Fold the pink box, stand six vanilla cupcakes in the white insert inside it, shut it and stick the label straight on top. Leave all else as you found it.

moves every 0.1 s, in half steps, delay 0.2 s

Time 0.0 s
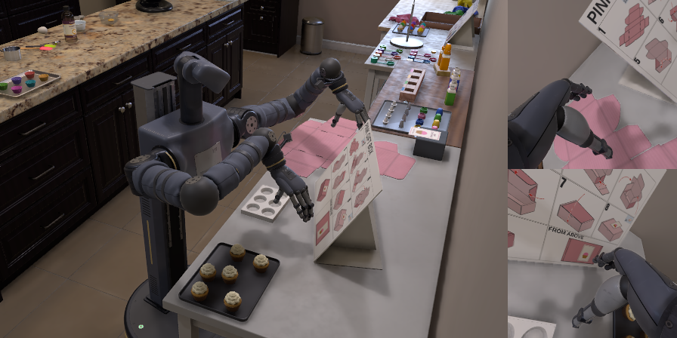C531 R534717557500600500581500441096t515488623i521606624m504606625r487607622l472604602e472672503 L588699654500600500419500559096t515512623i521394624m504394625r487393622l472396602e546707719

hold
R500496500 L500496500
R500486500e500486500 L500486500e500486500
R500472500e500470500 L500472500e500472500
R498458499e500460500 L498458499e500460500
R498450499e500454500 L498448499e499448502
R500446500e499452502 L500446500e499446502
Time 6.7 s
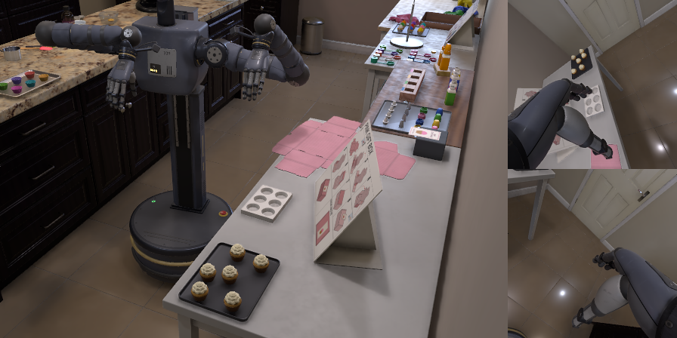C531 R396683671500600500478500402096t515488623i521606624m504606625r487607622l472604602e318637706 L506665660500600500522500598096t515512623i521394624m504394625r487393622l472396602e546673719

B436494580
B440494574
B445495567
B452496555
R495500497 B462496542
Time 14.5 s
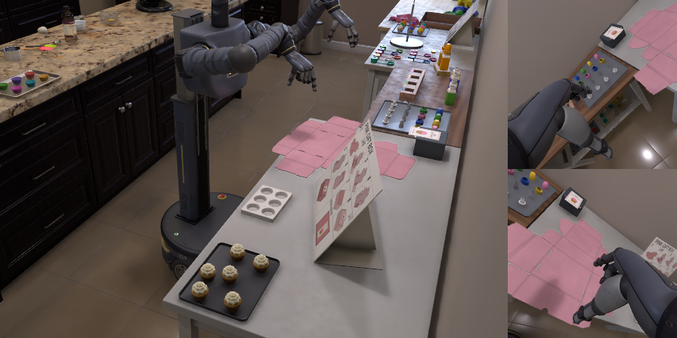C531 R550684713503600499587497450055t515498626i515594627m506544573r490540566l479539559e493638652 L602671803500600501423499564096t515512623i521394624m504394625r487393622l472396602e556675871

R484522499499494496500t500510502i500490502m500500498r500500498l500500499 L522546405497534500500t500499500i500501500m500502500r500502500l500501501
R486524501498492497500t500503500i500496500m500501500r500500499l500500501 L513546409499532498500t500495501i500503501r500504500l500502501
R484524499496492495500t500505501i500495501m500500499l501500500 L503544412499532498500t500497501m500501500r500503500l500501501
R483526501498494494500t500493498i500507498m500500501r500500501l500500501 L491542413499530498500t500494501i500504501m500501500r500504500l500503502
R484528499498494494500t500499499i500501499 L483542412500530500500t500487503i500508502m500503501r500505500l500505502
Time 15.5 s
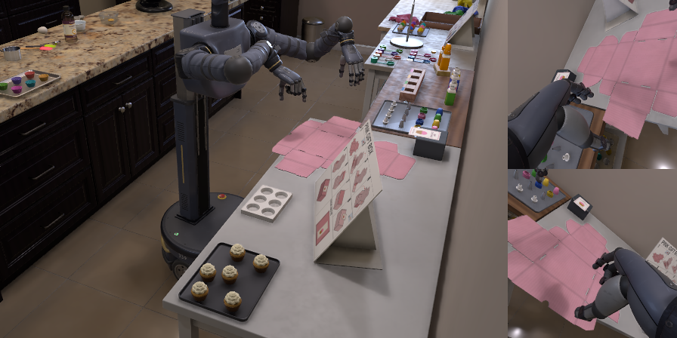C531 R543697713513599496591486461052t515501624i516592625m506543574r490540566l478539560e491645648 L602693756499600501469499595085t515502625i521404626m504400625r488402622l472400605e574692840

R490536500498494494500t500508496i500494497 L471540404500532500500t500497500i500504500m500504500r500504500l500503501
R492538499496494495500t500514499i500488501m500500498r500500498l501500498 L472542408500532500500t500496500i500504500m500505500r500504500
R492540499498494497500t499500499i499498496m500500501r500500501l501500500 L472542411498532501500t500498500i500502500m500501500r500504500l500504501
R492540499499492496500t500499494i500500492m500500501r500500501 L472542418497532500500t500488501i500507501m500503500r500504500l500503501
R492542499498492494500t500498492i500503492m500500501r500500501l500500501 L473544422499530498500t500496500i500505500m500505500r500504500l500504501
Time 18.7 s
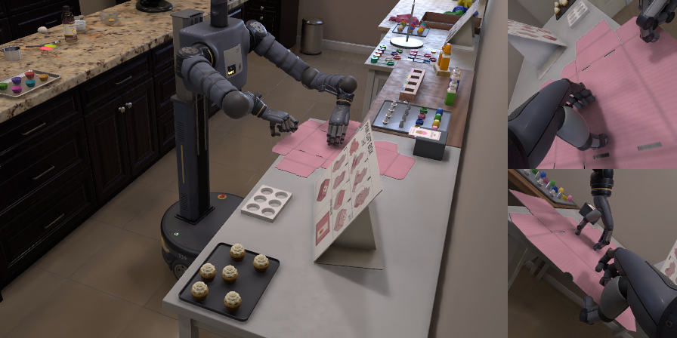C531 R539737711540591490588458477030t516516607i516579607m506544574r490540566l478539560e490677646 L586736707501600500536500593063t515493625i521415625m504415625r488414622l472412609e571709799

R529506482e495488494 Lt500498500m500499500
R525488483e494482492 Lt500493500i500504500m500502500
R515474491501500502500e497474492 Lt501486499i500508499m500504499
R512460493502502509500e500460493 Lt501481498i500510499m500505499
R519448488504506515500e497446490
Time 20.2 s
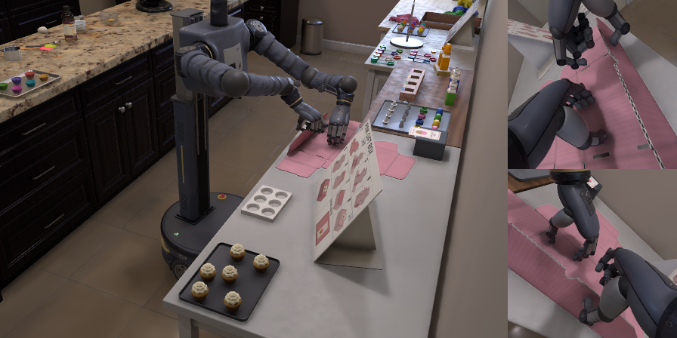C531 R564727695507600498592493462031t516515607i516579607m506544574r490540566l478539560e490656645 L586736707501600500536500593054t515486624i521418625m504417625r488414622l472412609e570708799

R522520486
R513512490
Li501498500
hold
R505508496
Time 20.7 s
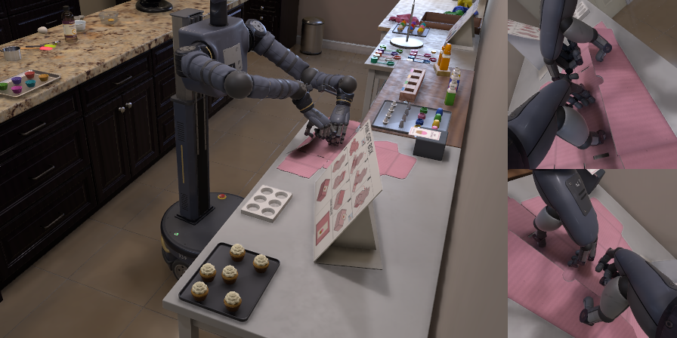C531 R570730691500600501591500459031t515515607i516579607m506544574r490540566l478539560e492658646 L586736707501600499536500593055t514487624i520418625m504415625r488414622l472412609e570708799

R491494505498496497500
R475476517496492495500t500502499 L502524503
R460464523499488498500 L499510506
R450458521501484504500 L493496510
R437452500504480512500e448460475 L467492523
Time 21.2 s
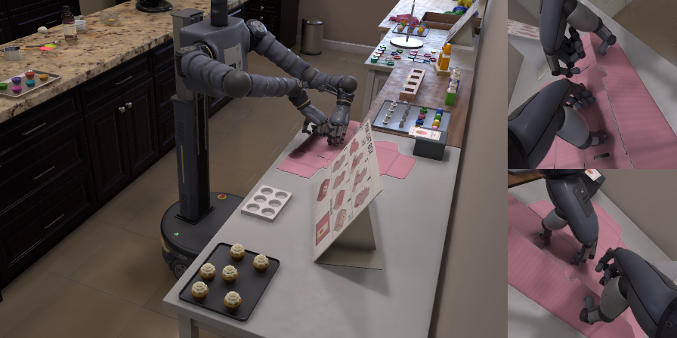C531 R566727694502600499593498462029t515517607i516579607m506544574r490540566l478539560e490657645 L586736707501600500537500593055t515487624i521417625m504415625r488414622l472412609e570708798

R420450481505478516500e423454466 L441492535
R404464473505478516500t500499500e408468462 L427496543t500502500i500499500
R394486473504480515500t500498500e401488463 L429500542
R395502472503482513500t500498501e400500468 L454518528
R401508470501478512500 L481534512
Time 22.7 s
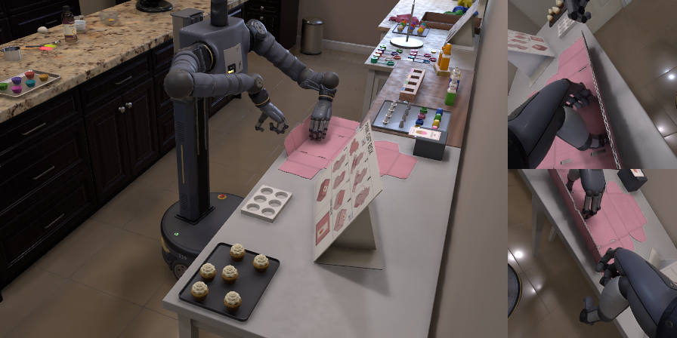C531 R520721683483599499598517504030t515516607i516579607m506544574r490540566l478539560e444652631 L570736717501600500536500593063t513492624i521415625m504415625r488414622l472412609e567714811

hold
hold
Lt505498500
hold
R501518494500498497500 Lt506498500
R499550486501492489500
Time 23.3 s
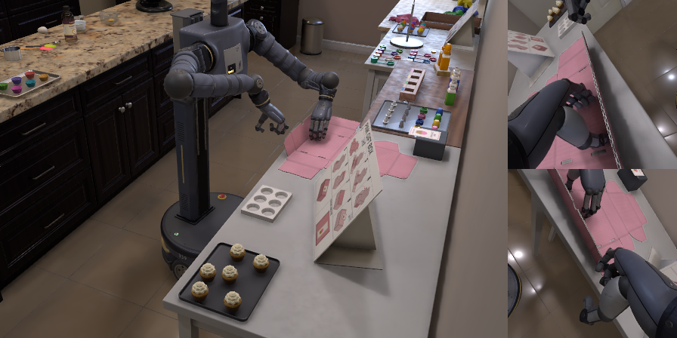C531 R521721683483599499598517504030t515516607i516579607m506544574r490540566l478539560e444652631 L570736717501600499537500593062t514492624i521415626m504415625r488414622l472412609e567714811

R507554480501496489500
R523528477501506494500
R541504478500514500500e534490502 L500528503502500503500t506497501m500499501
R553498477500516503500e544486501
R563496480500522503500 Li500500499
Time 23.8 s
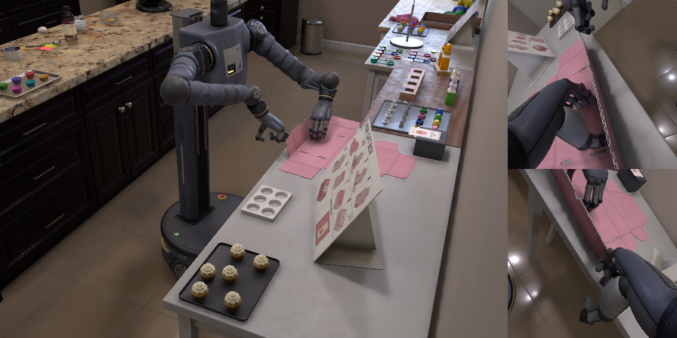C531 R522729679489599500599511505030t515516607i516579607m506544574r490540566l478539560e442658631 L570736717501600499537501593063t514493624i521415626m504415625r488414622l472412609e567714812

R570496489500530503500 Lt507497500
R571496511500536500500
R565496538500538500500
R551496557500536500500t500502500i500499500e599494527 L499528506m499498501
R538496562498534501500t501505500i501495499m500500499r500500499l501500499 Li500500501
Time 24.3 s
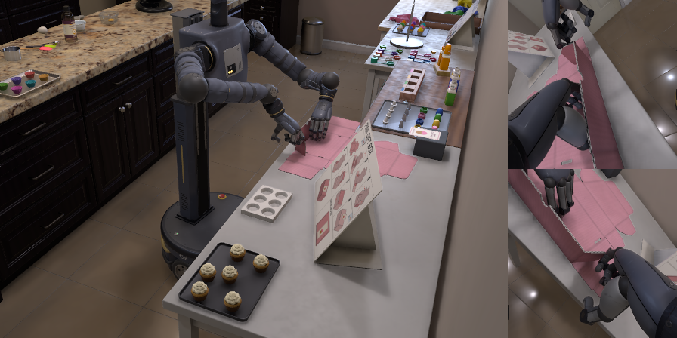C531 R540728678488599503597512478030t515516607i516578607m506544574r490540566l478539560e463656633 L570736717501600500537500593063t515493624i521415625m504415625r488414622l472412609e567714811

R526498550498526501500t501511498i502490497m500500497r500500497l501500497 Lt507496501m499498501
R519502531t502518494i503483494
R512504516500500500500t501515495i502486496m500500497r500500497l501500497
R510504510t501511496i501490497m500500497r500500497l501500498
R509504508500496500500t501503500i500497501m500500497r500500497l500500498 Li499500500
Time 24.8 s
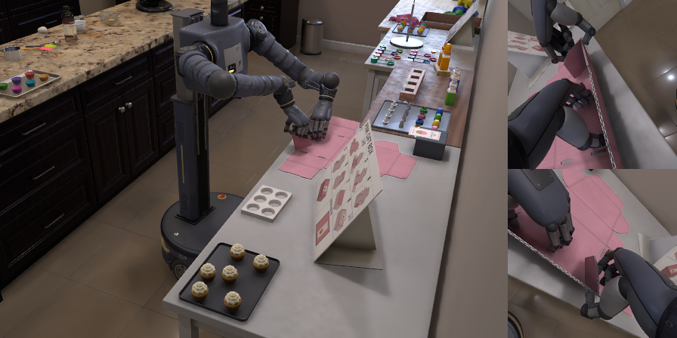C531 R547727690489599505590513458011t516528604i518565604m506544571r490540563l479539557e479655639 L570736717501600499537500593062t514491624i521414626m504414625r488414622l472412609e567714811

R509504505t501501501i500499502m500500497r500500497l500500498
R508504504500496500500t501501501i500498502m500500497r500500497l500500498 Lt508497500
R508504504t501503500i500496501m500500497l500501498 Lt508497500
R507504502501496502500t501504499m500500497r500501498l500501498
R507506502t501505499i501496499m500500497l500501498
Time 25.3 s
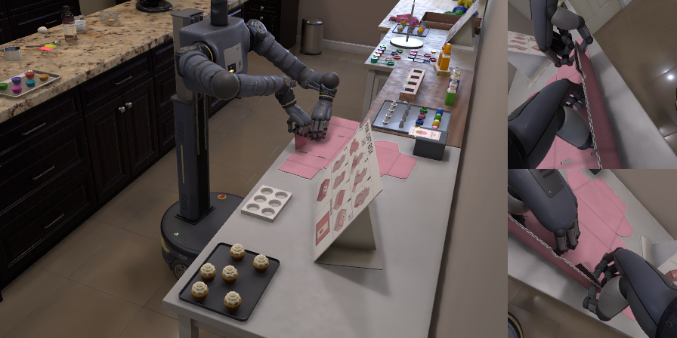C531 R549728692489599505591512461003t517534604i518560605m506544566r490540559l479540554e481656640 L570736717501600499537500593062t514491624i521415626m504414625r488414622l472412609e567714811

R507506502500498500500t501506499i501496499m500501498r500501499
R507504502500498500500i501495499r499501499l500501499
R507504502t501506498i501494498 Lm501499501
R508506504501496502500t501507497r499501499 Lt505499501
Rt501508497i501493497r500501499 Lt504499501i500500499
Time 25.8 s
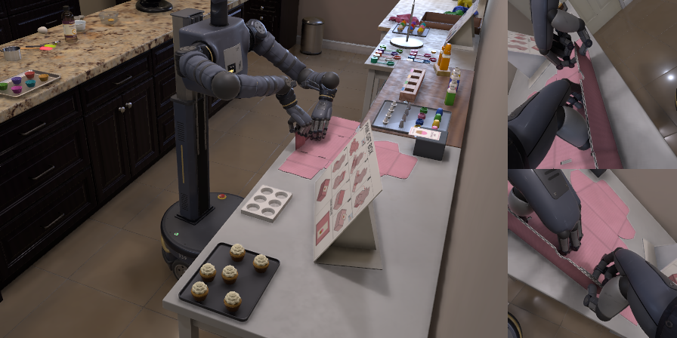C531 R550728693489599505592512462000t518536605i519557606m506545563r490541557l478541551e482656640 L570736717501600499537500593061t517491624i521415626m503415625r488414622l472412609e567714812

Rr500502499
Rt501507498
Rt501506498i501494497 Lt503499501m500498501
Rt501505499i501495498 Li500500501
R507508502t501503499i501498499 Lt502499501
R509510498500498503500t500500499i500499500 Lt502500500
R512510496500496503500t500499500i500502500 Lt501500500m501497501
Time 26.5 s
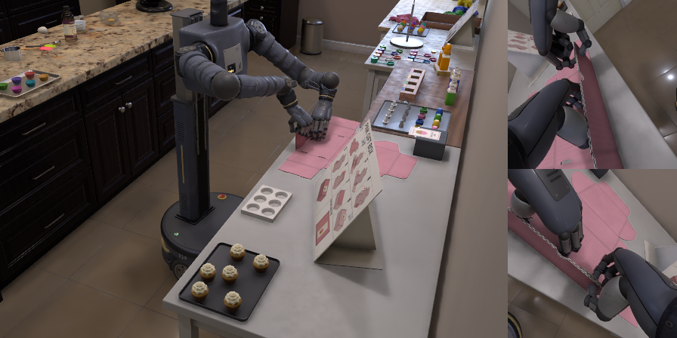C531 R550728693489599505592512464000t517536605i519557606m506545563r490543556l478542551e482656640 L570736717501600500537500593061t517491625i521415625m504415625r488414622l472412609e567714811

R511508491500496503500t500497501i499503500
R511506489501496502500t500499500i500502500 Lt501501500
R510506487t500499499i500502500
R506486488500492500500t499493500i499509501m500499503r500498502l500499502 Lt500501500
R503450488499482498500t498491500i498514501m500499507r500497504l500499503e478464494 Li501500500
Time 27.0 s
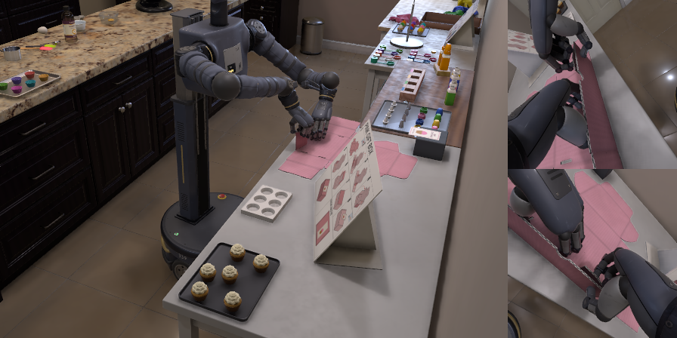C531 R552729692488599505593513467005t518531607i519559606m506545563r490543556l478542551e482657640 L570736717501600500537500593061t517490625i521415626m504415625r488414622l472412609e567714811

R499432486499474496500t497490500i498514501m500498507r500498507l501497504 Lt499502499
R493446480500470493500t498492499i499507500m500500506l501499505
R486472468500468493500t499495499i499503500m500500505r500499503 L500520503t498502500
R480490457501466492500t500499499i500499500r500500502l500500503 L503502500
R477498447501466492500t500501500r500500502 L520492490
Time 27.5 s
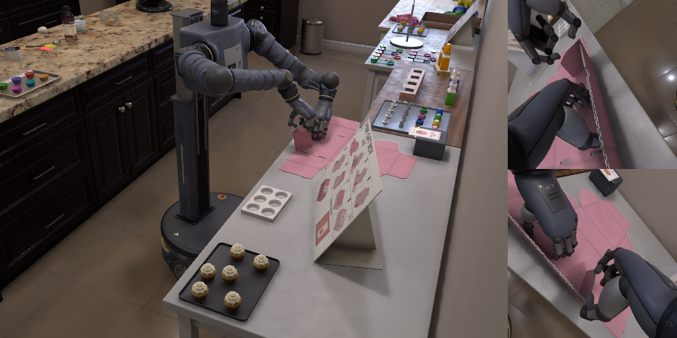C531 R551718689490600502598510483024t516520607i517575607m506543571r490540562l479539556e474651637 L570736717501600499536501593062t517491624i521414625m504414625r488414622l472412609e567714812

R472498441501466492500t501501500r500500502l500500502 L548492471500498500500
R470498438501466492500t500499500i500502500r500500502 L567494456500496500500t500499500i499500500m500501499
R470500438501464492500 L572500450500494500500m499502499
R472502441501464492500e432512494 L560510459
R476504445501466492500e445510497 L534528479
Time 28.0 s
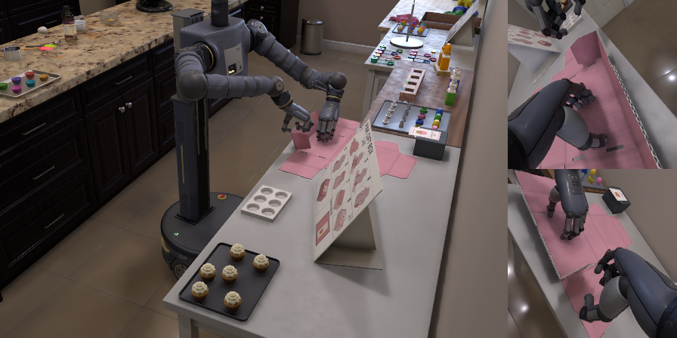C531 R545716675498600501599502514025t516519606i516574607m506543574r490540565l478539559e453653631 L578735712500600500535500594064t515493624i521414626m505413626r488414622l472412609e569711805

R485508451502466493500 L511530494
R495516454504464492500 L502528503t498498500
R506528452505464494500 Lt497498500
R511534449505464494500 L504528502i501501500
R513536452505464494500 Lt497497501
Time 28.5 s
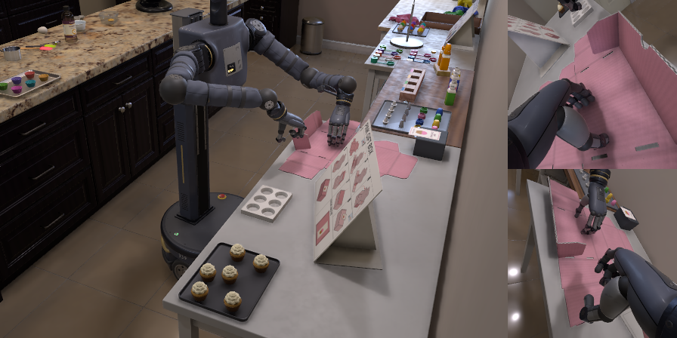C531 R539718661505600504589494545026t516518606i516576607m506543574r490540566l478539560e441658631 L586736706500600499533500594064t517493624i520414625m504415625r488414622l472412609e570708798

R513538455505464494500 Lt496496501m500499501
R514540459505464494500
R515542463504466492500 Lt495496500
R515548473502466493500 Lt495495500
R512560483502468496500e549528508 Lt494495500
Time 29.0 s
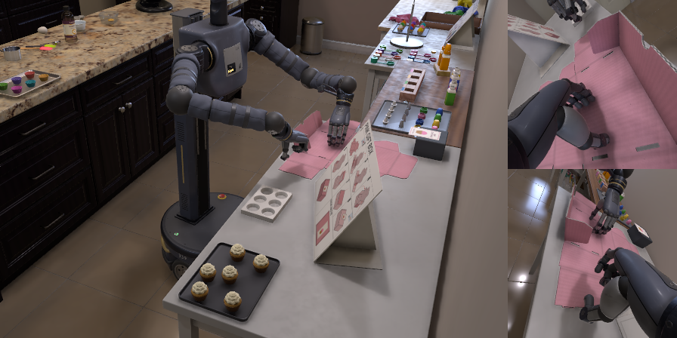C531 R541727649509599511570486570026t516518606i516576607m506543574r490540566l478539560e447667631 L586736706500600500533500594064t517494625i521415625m504415625r488414622l472412609e570708798

R511554491500476500500
Lt493494499m500498501
R504508499
R503502498500500500500 Lt493493499
Lt493494500
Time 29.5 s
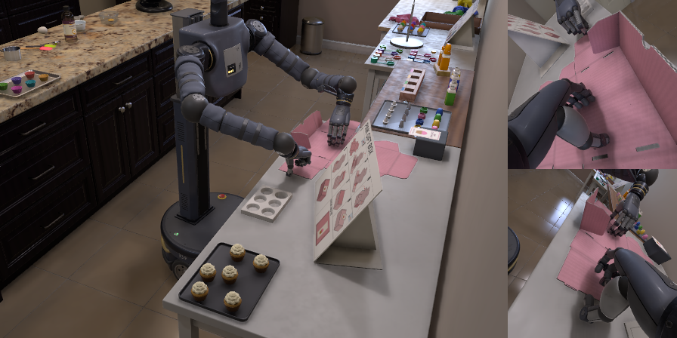C531 R544738646509598515551483584026t516518606i516576607m506543574r490540566l478539560e457674632 L586736706500600500533500594064t517493624i521415625m504415625r488414622l472412609e570709798

hold
R506510498
R509520495 Li500501500
R512522499 Lt497497500
R512514506 Lt497498500m499498501
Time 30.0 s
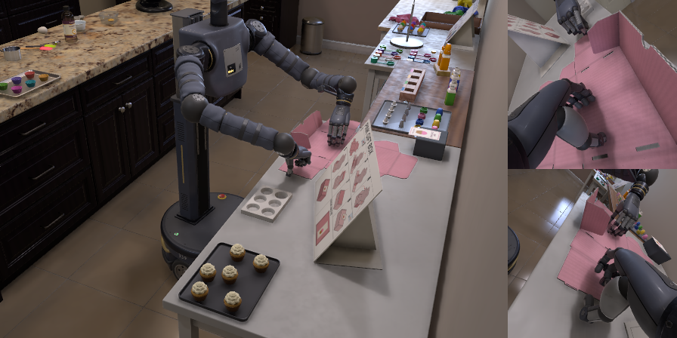C531 R544739646509598515551482584026t516518606i516576607m506543574r490540566l478539560e458675633 L586736706500600500533500594060t513490624i521414625m504415625r488414622l472412609e570709798

R513508513 Lt498498500
R514508515501498502500
R511506511 Lt499499500
R509504508
R509498508 Lm500497501
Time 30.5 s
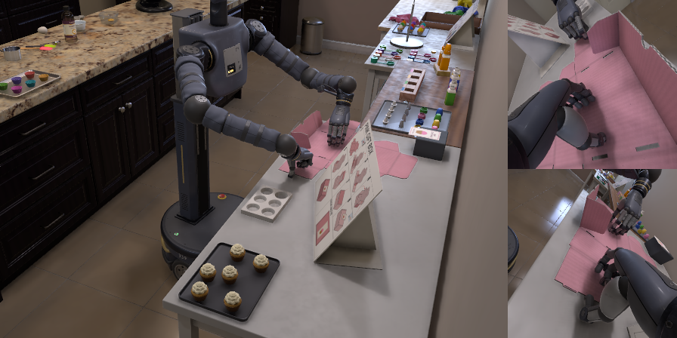C531 R545740647509599515551483584027t516517606i516576607m506543574r490540566l478539560e459675633 L586736706501600500533500594060t513490624i521415625m504415625r488414622l472412609e570709798

R508486507504500499500t500501500 Lt500499500
R509472508508500497500 Lm499496501
R511462511511500494500t500502499 Lt500499501m499495501
R515458519512500493500t500503498
R518456527517498492500e502492499 Lt501499501i499499500
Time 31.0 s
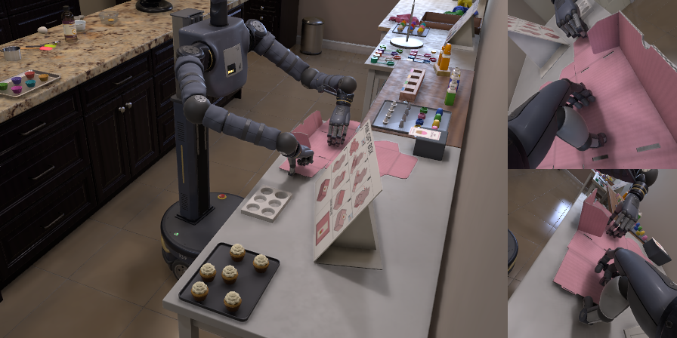C531 R546736648511598517551480584030t517515608i516576607m506543574r490540566l478539560e458674633 L586736706500600499534500594060t513491624i521416625m504416625r488414622l472412609e570709798

R522460531518498491500t499505498
R524468535518500491500 Lm500495501
R515482519512500493500e494522502 Lt502498500i500498500
R499498488t498503499e493520500 Lt503498500m500495501
R484522459501500502500t499501500i500499500e490514500 Lm500495501
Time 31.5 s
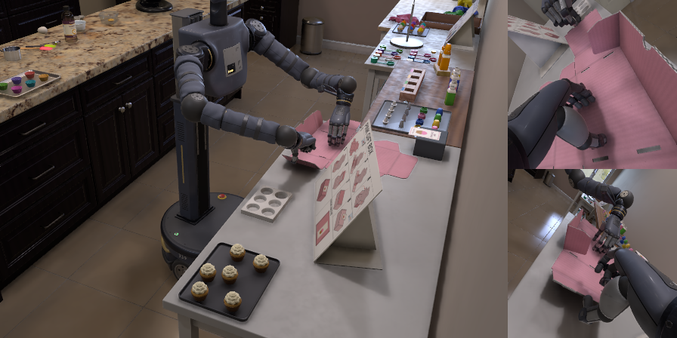C531 R549725653518594529549466580027t517517606i516576607m506543574r490540566l478539560e457673632 L586736706501600500533500594061t513492625i521416625m503415625r488414622l472412609e570708798

R475548448t500504500i500495499m500500499r500500498l501500499e496516501 Li500499500
R480568460t501508499i501490497m500500497r500500497l501500497 Lt503499501
R494570482498498501500t501500500i500499500m500501500r500500501l501500500
R503552498497500502500t500496501i499503501r500500502l500500501 L500530503
R506524501t500495501i499505502m500500502 Lt504499501m499496502
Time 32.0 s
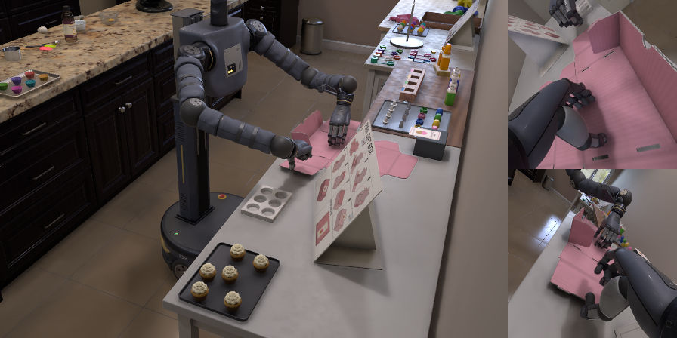C531 R544734645518593531548464580017t516524605i517569606m506543572r490540564l479539558e457680633 L587736706501600500534500594062t514491624i521414625m504414625r488414622l472412609e570708798

R504506499498500501500
Rt500498500 Lt504499500
L501530504i500501500
R508504507504500499500t501503500i501495500
R515504523511500494500 Lt505499500
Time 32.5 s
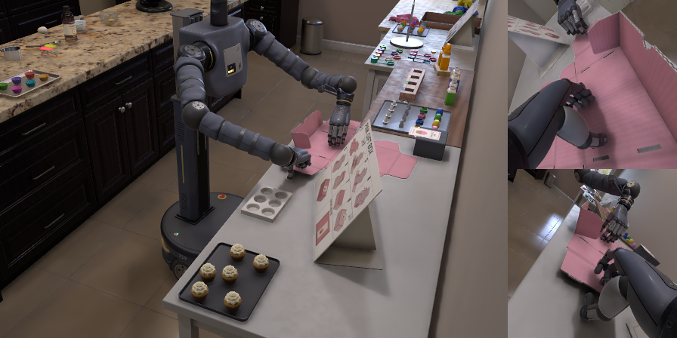C531 R545738645517594529548466581023t516521606i516574608m506543574r490540566l479539559e457681634 L587736706501600499534500594063t514492625i521414625m504415626r488414622l472412609e570708798

R519492531514502492500i501495500e494522505
R517474525512500493500t500501500i500499500 Lm500496501
R512466516508500494500t500502500i500498499m500500499r500500499
R509472508504502495500t500504499i500495498m500500497r500500497l500500498
R505484504499504496500t500505499l501500497
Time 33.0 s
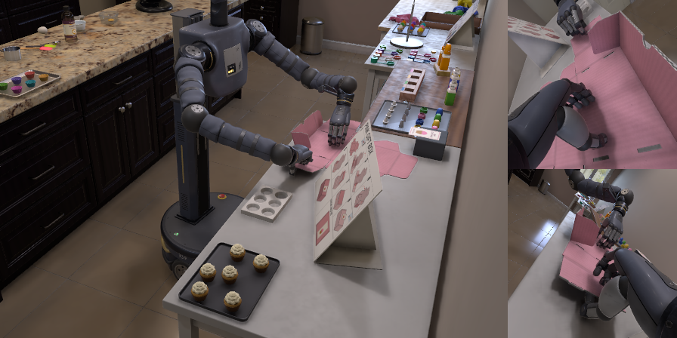C531 R547736651521591536547458578018t517523606i517569608m506543574r490540566l479539559e456684634 L587736706501600499534501594062t514492624i521415625m504415626r488414622l472412609e570709798

R504492502499504496500t501506498i501495498m500500497r500500497 Lt505499501m499496501
R504494502498502494500t500503499i500498499m500500497r500500497l501501498
R504494502496502495500t500503499i500498499m500500497r500500497l500500498
R504494502498502497500t500500501i500501501m500500497r500500497l500500498
R506494501498502497500t500501500i500499500m500500497r500500497l500500498 Lm498496501
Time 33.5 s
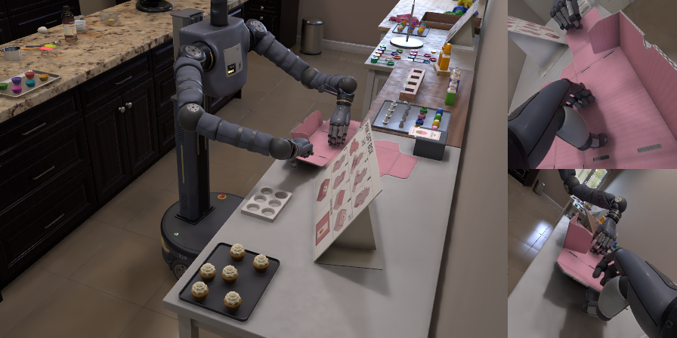C531 R548730652527590535547456577010t517528605i518563605m506544569r490540562l479540556e453682633 L587736706501600499534500594062t515492624i521415625m504415625r488414622l472412609e570708798

R506494501496502495500t500499500i500501501m500500497r500501497l500501498
R506494501496504495500t500501499i500499500m500500497l500501498 Lt506499501
R504492502499504496500m500500497r500501498l500501498
R504490502499502496500t501507499i501494499m500501498r500501498l500501498
R507482510491502502500
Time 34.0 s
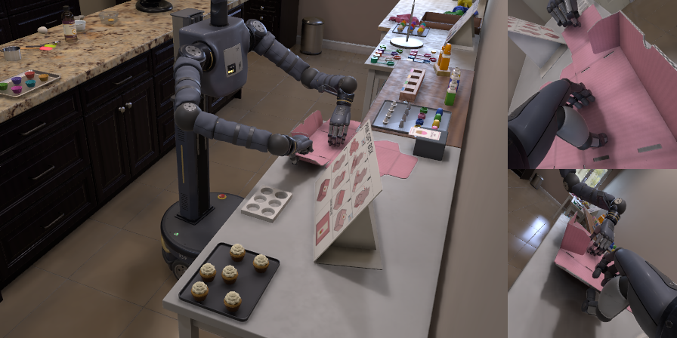C531 R549728653531590532547456577010t517528605i518563606m506544565r490541558l478541553e451682633 L587736706501600500534500594063t514492625i521415625m504414625r488414622l472412609e570708798

R513468517479500511500t501506499i501495499m500501499r499501499 Lt506499500
R520454530471500518500t501505499i500496500r499502499e521442491 L499530506
R529446544467500520500t501505499i500497500 Lt506498500m500497501
R535448556467500520500t500505499i500496500 Lt506498500
R542454564467500520500t501505498i501496499
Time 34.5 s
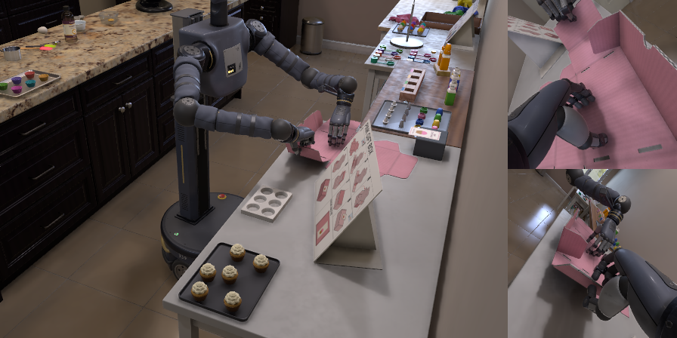C531 R550721656527594519549469581000t518535605i519556605m506545563r490542556l478542551e451675632 L587736706501600500534500594063t515492625i521415625m504414625r488414622l472412609e570708798

R544464570467500520500t501506498i501496499
R546476573467500520500e591442526
R545490571469500519500t500506497i500496499e592442535 Lm500498501
R542502568469500519500t500507497
R538510559470500520500
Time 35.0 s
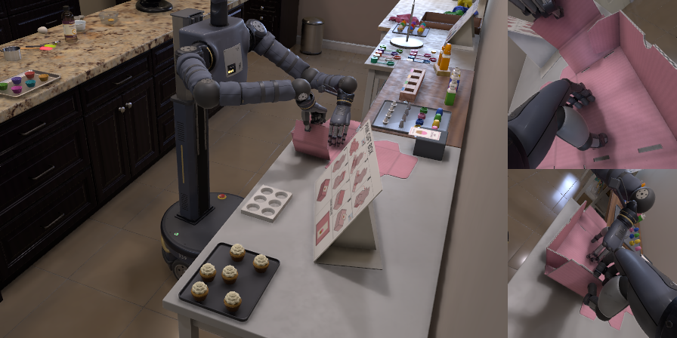C531 R559710672510599489552505586000t518537605i520552605m506545562r490543556l478542551e470659635 L587736706501600499534500594063t515492624i521415625m504414625r488414622l472412609e570708798

R532514548472502519500 Lt506498500
R524514532478502514500t501507497i501495497 Lm500499501
R513510513489500506500
Lt506498501
Lt506498501
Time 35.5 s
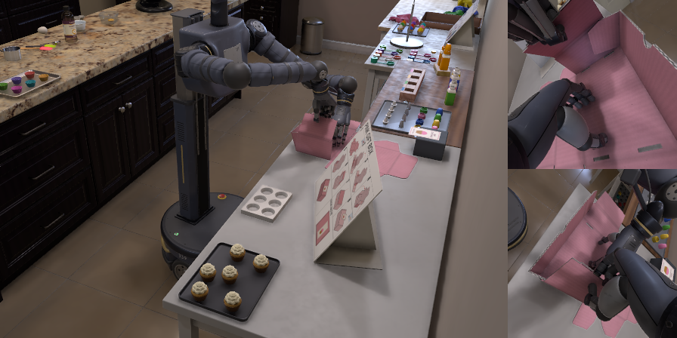C531 R567711686493592462549536579000t518537605i519553606m506545562r490543556l478542551e492649648 L587736706501600499534501594063t515492624i521415625m504413625r488414622l472412609e570709798

Lm499500501
hold
Lt506497501
R504504495504500499500t500503499i500497499 Lm500500501
R501502492509500498500t501500500i500499500
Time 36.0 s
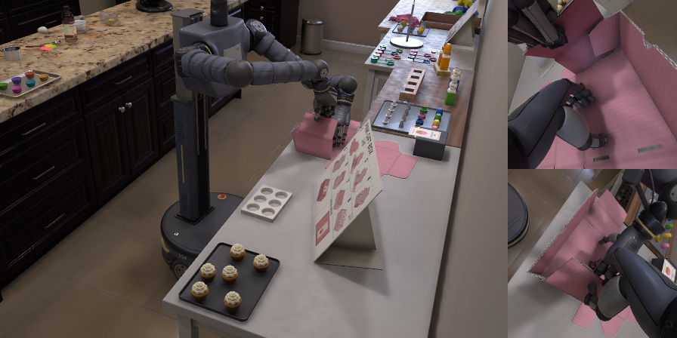C531 R567711686493592462549536579000t518537605i519553606m506545562r490543556l478542551e492649648 L587736706501600499534500594063t515492624i521415625m504414625r488414622l472412609e570709798

R499500488510500497500t500498500i500501500 Lm500501501
R497498487509498495500t500497500i500503499
R499488486512498496500t500499500i500501500
R499474486516500495500t500499500i500502500
R501468482518502494500t500492501i499510501m500499503r500499502l500499501
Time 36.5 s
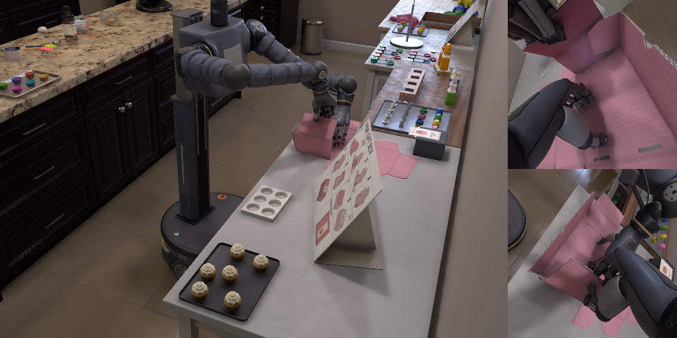C531 R566710685496595468549530582000t518535605i519555606m506545562r490543556l478542551e488651644 L587736706501600500534500594063t515492625i521415625m504414625r488414622l472412609e570708798

R500468480518502494500t499489502i498512501m500499507r501497503l501497503
R517478469519506495500t499491501i498509501m500498507r500498506l501498505e481506489 Lt506496500
R543498454521514494500t499491500i499507500m500500506r500499504e498516497
R566516439521520494500t499491499i499507500m500500505r500500503l500500502e520530507
R578524430521522494500t499497499r500500502l500500502e531538514
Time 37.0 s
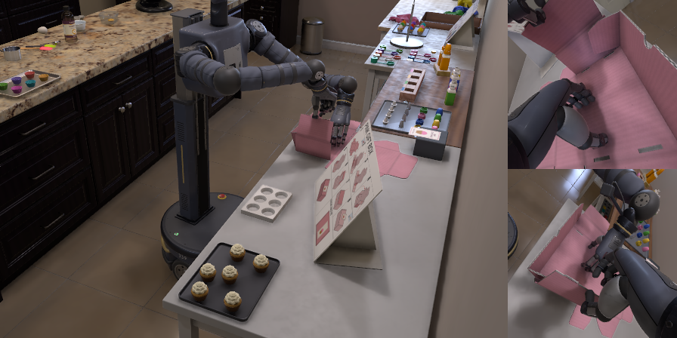C531 R567702680501598482552515584015t517524607i517566607m506543568r490540559l479539554e483652641 L587736706501600499534500594063t515492625i521415625m504414625r488414622l472412609e570708798

R566534429520518493500t499498500i499506500r500500502
R542550430517510489500m500500501r500500502 Lm500501500
R520566431516504488500t500499500i499503500r500500502l501500502
R509578433515502486500i500502500r500500502 Lm499502500
R501584446511500489500i500501500r500500502
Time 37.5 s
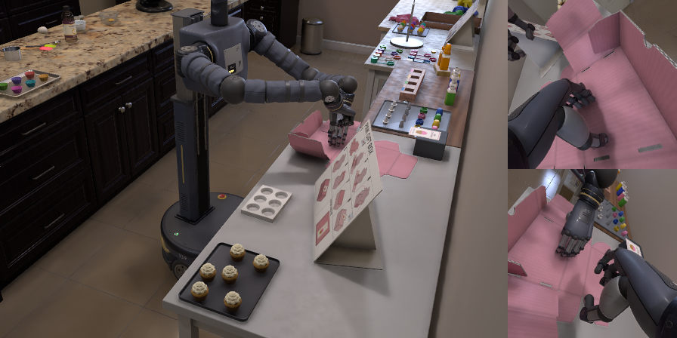C531 R582710664506600500565496576026t516518606i516575607m506543573r490540563l478539557e488663643 L587736706501600499534500594063t515492624i521415625m504414625r488414622l472412609e570708798

R497584467507500492500l500500501e492548503
R498580484505500496500e496542508 Li500499500m500502501
R497582492503500498500e500540510 Lt506495500
R498566497 Lm500503501
R499534498
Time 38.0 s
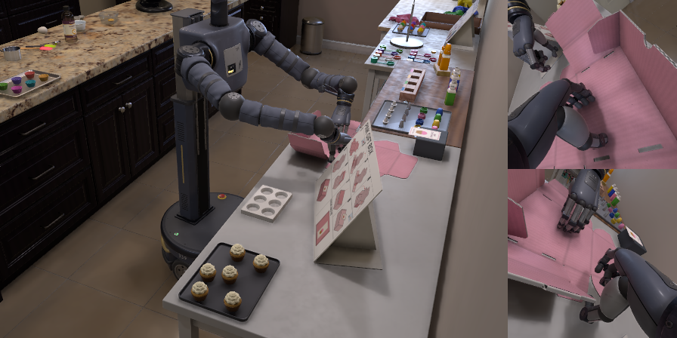C531 R583730653514598510565483574027t516518606i516576607m506543574r490540566l479539559e487678644 L587736706501600500534500594063t515492624i521415625m504414625r488414622l472412609e570708798

hold
hold
Lt506495501
R504506499
R504516499 Lt505494501
R505518504
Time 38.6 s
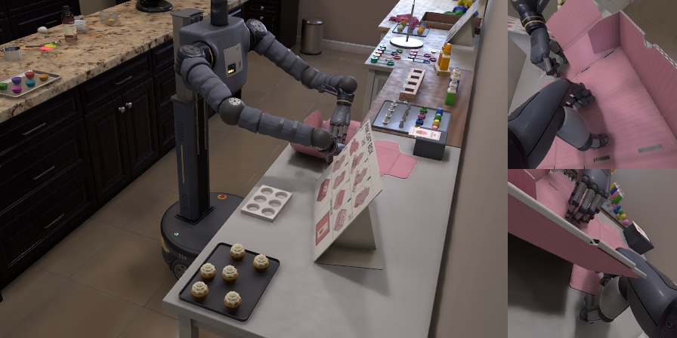C531 R582739653515598510564482574027t516518606i516576607m506543574r490540566l479539560e487682646 L587736706501600499534501594063t515492624i521415625m504414625r488414622l472412609e570708798

R509512508
R512508516
R513508517
R511504514
R509498511t501500500
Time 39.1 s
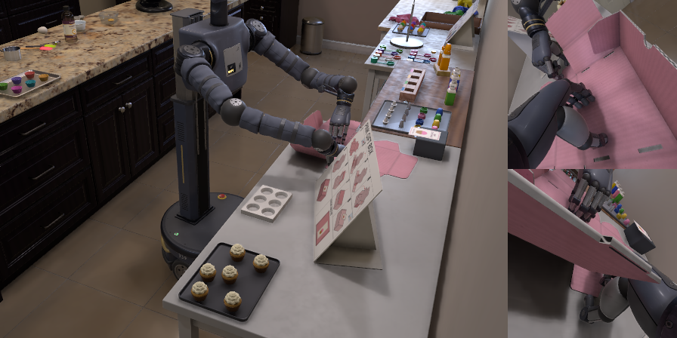C531 R583740654515598510565482574027t515517606i516576607m506543574r490540566l479539560e489683647 L587736706501600499534500594063t515492625i521415625m504414625r488414622l472412609e570708798

R509488511502498499500 Lt506493500
R510474513505498496500
R512462519508500494500t502503499
R515458526511500491500 Lt505492500
R516462528511500491500t502504498
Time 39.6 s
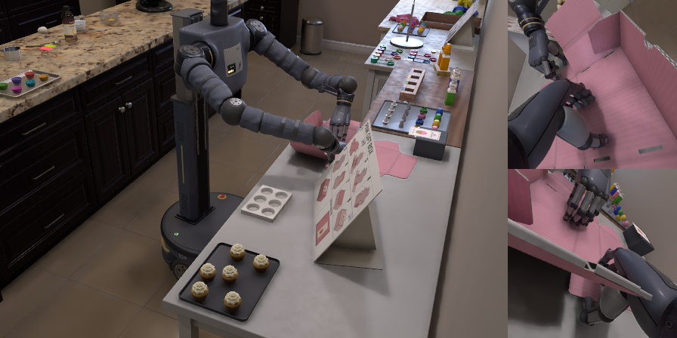C531 R584736655517598512564480574030t515515608i516576607m506543574r490540566l479539560e488682646 L587736706501600499534500594063t516493624i521415625m504415625r488414622l472412609e570708798

R515476526508498494500
R505498506506498495500t503504498 Lt503490500m500500501
R487522477508498494500e488516494 Lm500499501
R481544462510500493500e485528497 Lt502490500
R486556465508502494500t500499500e491532505
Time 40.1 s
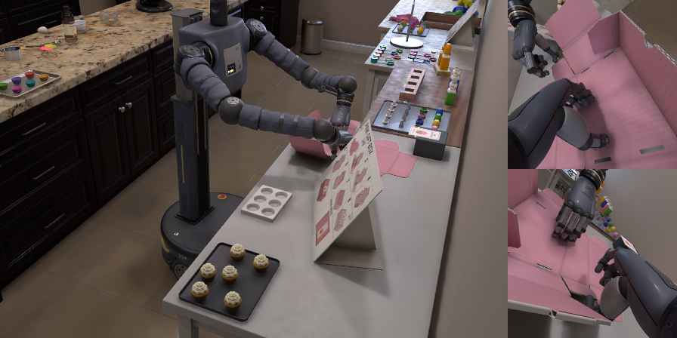C531 R586729659522596518562472573026t515518606i516576607m506543574r490540566l479539560e487681645 L587736706501600499534500594063t517493624i521415625m504416625r488414622l472412609e570708798

R494548482t499498501
R501526494 Lm500500501
R503508498t499498501 Lt501490500
hold
Rt499499500
